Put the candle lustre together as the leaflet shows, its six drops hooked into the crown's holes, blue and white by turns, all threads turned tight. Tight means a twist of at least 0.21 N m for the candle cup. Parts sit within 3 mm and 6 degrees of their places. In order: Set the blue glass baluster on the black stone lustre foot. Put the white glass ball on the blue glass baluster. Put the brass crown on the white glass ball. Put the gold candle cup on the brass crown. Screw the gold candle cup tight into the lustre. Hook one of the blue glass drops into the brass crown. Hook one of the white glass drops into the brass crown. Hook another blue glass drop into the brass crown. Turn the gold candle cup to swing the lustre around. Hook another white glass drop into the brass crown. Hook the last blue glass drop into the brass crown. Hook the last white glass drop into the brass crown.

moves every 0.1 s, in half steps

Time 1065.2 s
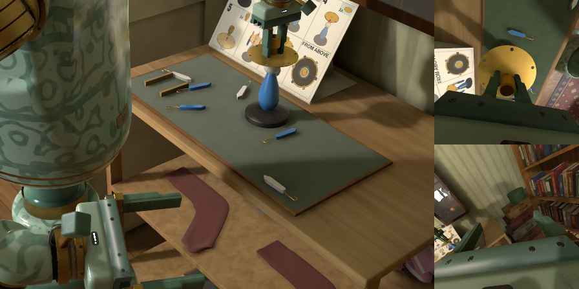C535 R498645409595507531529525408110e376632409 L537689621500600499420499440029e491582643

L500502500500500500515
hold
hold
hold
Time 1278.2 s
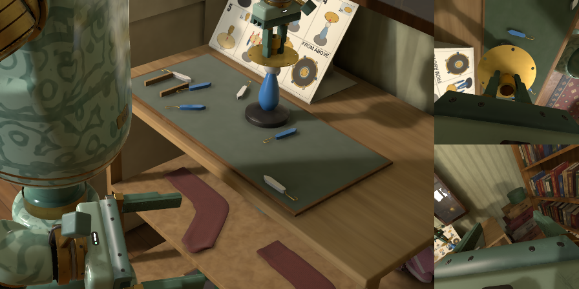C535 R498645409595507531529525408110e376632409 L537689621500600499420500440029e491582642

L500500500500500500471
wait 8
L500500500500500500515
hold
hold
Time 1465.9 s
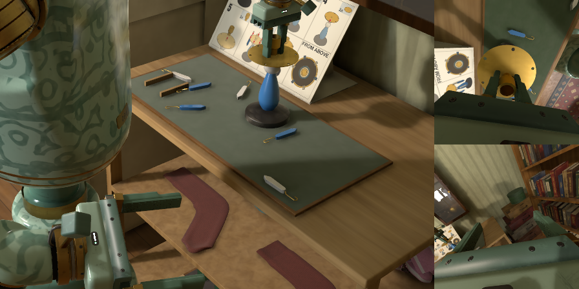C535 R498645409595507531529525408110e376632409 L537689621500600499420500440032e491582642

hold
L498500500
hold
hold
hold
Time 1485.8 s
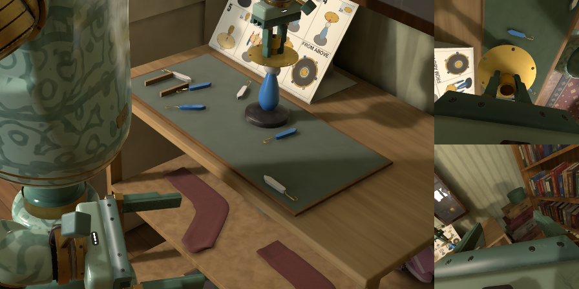C535 R498645409595507531529525408110e376632409 L537689621500600499420499440029e491582643

L500502500500500500515
hold
L500500500
hold
L500500500500500500460
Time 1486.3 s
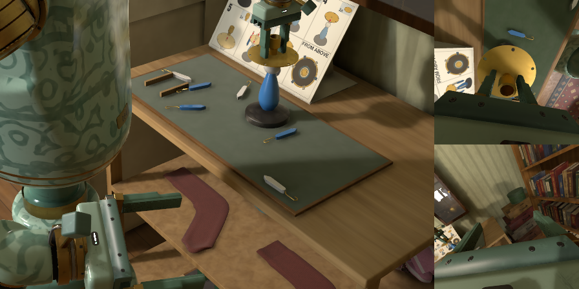C535 R498645409595507531529525408110e376632409 L537689621500600499420499440044e491582643

L498500500500500500460
L498500500500500500465
hold
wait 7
L500500500500500500515
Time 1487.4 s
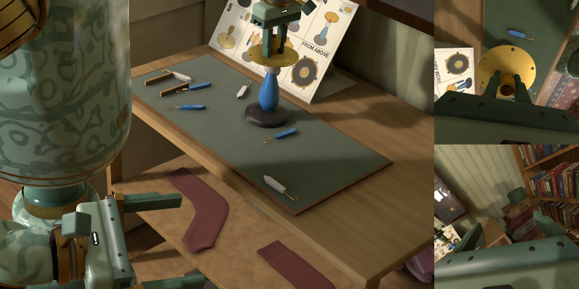C535 R498645409595507531529525408110e376632409 L537689621500600499420500440029e491582643

hold
hold
hold
L500500500500500500460
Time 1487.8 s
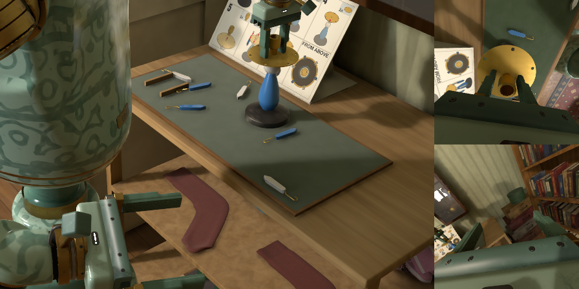C535 R498645409595507531529525408110e376632409 L537689621500600499420500440039e491582642

L500500500500500500460
L500500500500500500471
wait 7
L500502500
hold
hold
L500502500500500500515
hold
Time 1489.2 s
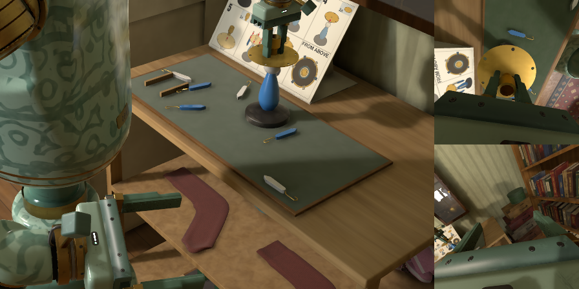C535 R498645409595507531529525408110e376632409 L537689621500600499420500440031e491582642

L500500500
hold
hold
L498500500500500500460
L498500500500500500460
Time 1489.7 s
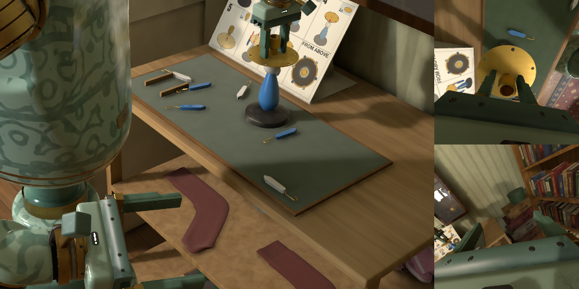C535 R498645409595507531529525408110e376632409 L537689621500600499420500440031e491582642

L500500500500500500460
L500500500500500500490
L500500500500500500490
L500500500500500500490
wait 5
L500502500500500500515
L500500500
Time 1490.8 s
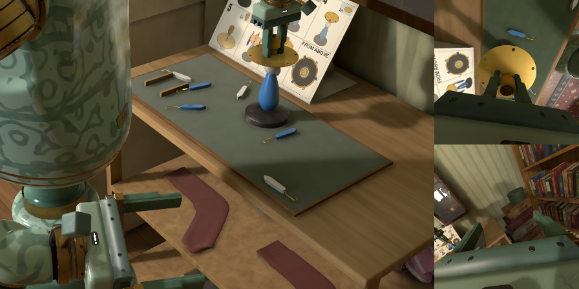C535 R498645409595507531529525408110e376632409 L537689621500600499420500440031e491582642

hold
hold
L498500500500500500460
L498500500500500500460
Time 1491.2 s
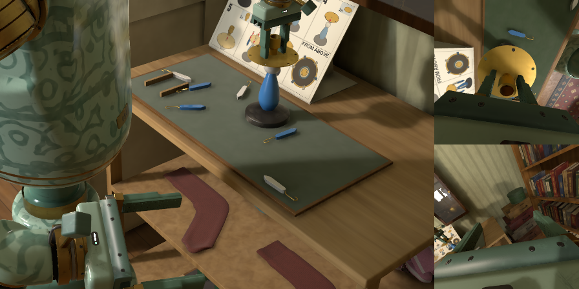C535 R498645409595507531529525408110e376632409 L537689621500600499420500440036e491582642

L500500502500500500464
hold
hold
hold
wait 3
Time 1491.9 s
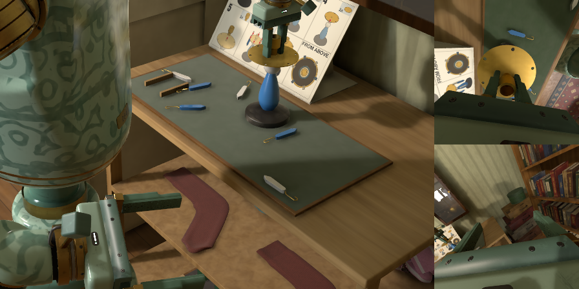C535 R498645409595507531529525408110e376632409 L537689621500600499420500440029e491582642

L500500500500500500515
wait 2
L498500500
L498500500500500500460
L498500500500500500460
L500500500500500500460
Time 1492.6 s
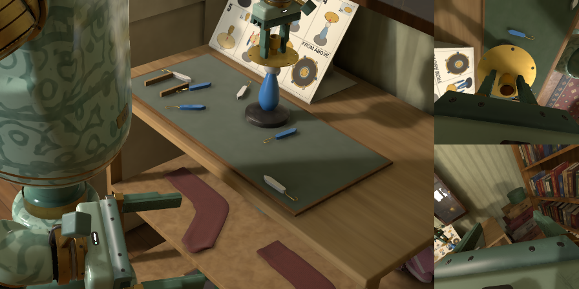C535 R498645409595507531529525408110e376632409 L537689621500600499420500440044e491582642

hold
hold
hold
L500500500500500498471
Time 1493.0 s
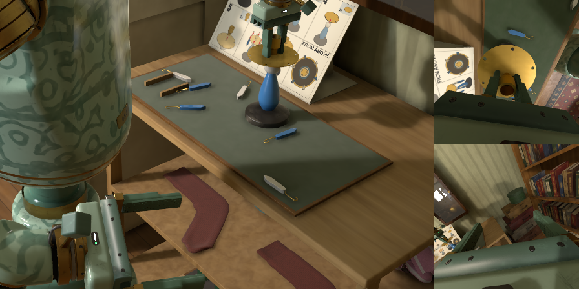C535 R498645409595507531529525408110e376632409 L537689621500600499420500440029e491582642

hold
hold
L500500500500500500500
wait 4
L500502500
hold
hold
L500502500500500500515
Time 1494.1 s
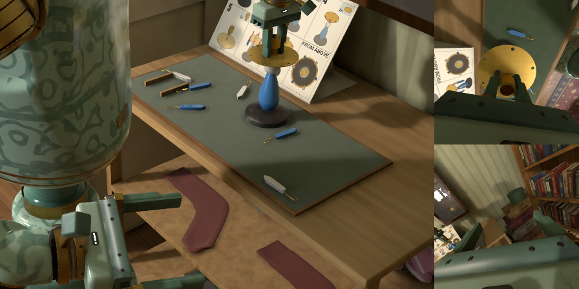C535 R498645409595507531529525408110e376632409 L537689621500600499420500440029e491582642

hold
L500500500
hold
L500500500500500500460
L500500500500500500460
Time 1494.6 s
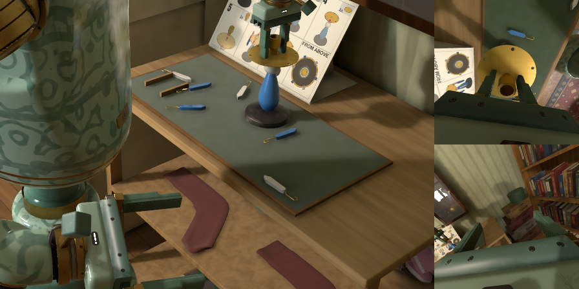C535 R498645409595507531529525408110e376632409 L537689621500600499420500440036e491582642

L500500500500500500465
hold
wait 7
L500500500500500500515
hold
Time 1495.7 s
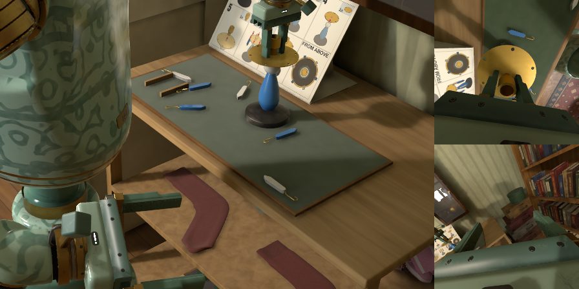C535 R498645409595507531529525408110e376632409 L537689621500600499420500440044e491582642

hold
hold
L498500500500500500460
L498500500500500500460
L500500500500500500468
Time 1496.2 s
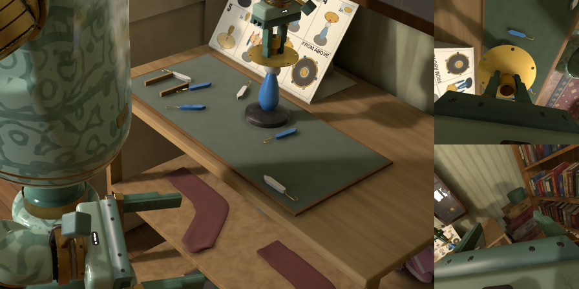C535 R498645409595507531529525408110e376632409 L537689621500600499420500440029e491582642

hold
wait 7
L500500500500500500515
hold
hold
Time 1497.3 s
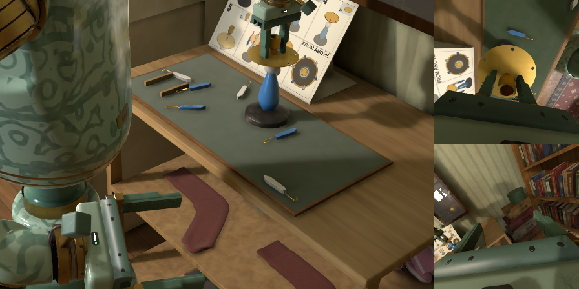C535 R498645409595507531529525408110e376632409 L537689621500600499420500440044e491582642

hold
L498500500500500500460
L498500500500500500460
L500500500500500500460
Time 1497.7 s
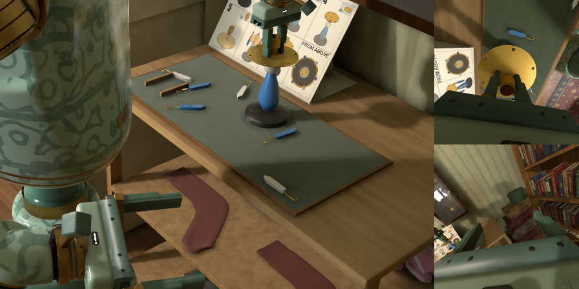C535 R498645409595507531529525408110e376632409 L537689621500600499420500440029e491582642

L500500500498500500490
L500500500500500500490
L500500500500500500490
hold
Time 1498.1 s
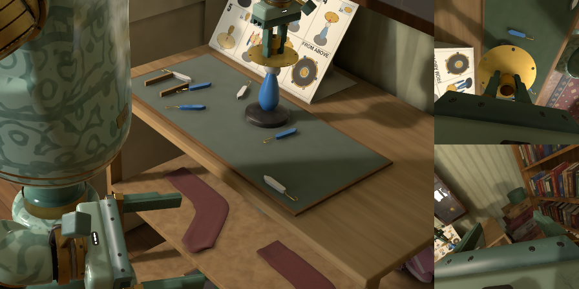C535 R498645409595507531529525408110e376632409 L537689621500600499420500440029e491582642

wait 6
L500500500500500500515
hold
hold
hold
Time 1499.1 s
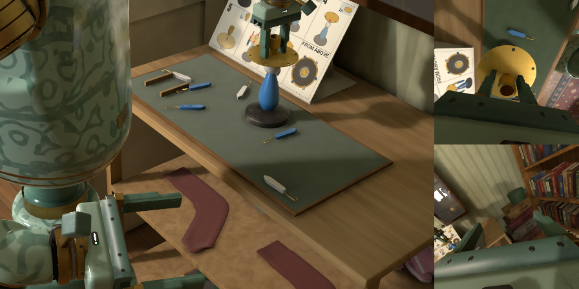C535 R498645409595507531529525408110e376632409 L537689621500600499420500440044e491582642

L498500500500500500460
L498500500500500500460
L498500500500500500467
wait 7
L500502500
hold
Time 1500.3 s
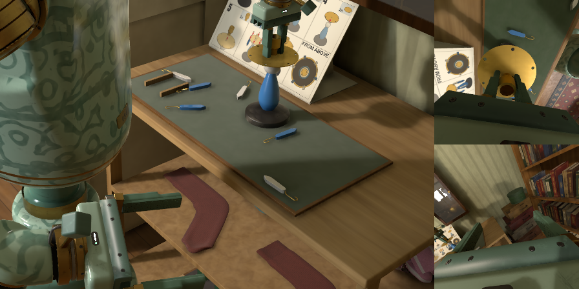C535 R498645409595507531529525408110e376632409 L537689621500600499420500440029e491582642

hold
hold
L500500500500500500515
hold
hold
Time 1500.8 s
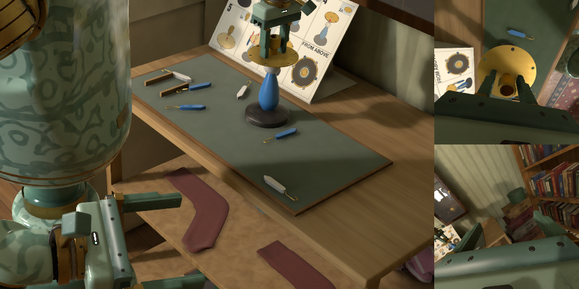C535 R498645409595507531529525408110e376632409 L537689621500600499420500440044e491582642

hold
L500500500500500500460
L500500500500500500460
L500500500500500500461
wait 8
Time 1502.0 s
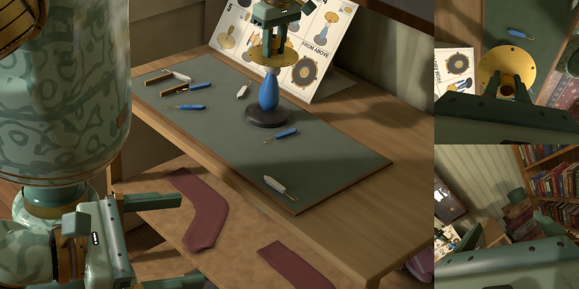C535 R498645409595507531529525408110e376632409 L537689621500600499420500440029e491582642

L500502500500500500515
L500500500
hold
hold
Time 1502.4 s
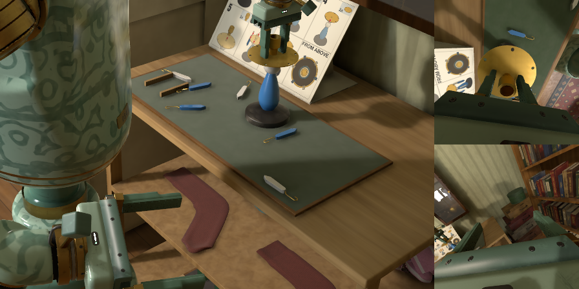C535 R498645409595507531529525408110e376632409 L537689621500600499420500440044e492582642

L498500500498500500460
L498500500498500500460
L498500502500500500471
hold
hold
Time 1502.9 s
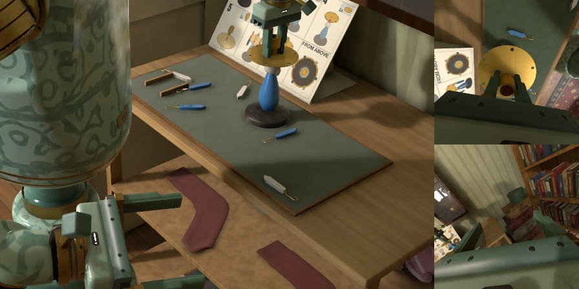C535 R498645409595507531529525408110e376632409 L537689621500600499420499440029e491582642

hold
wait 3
L498502502500500500515
L498500502
L500500500
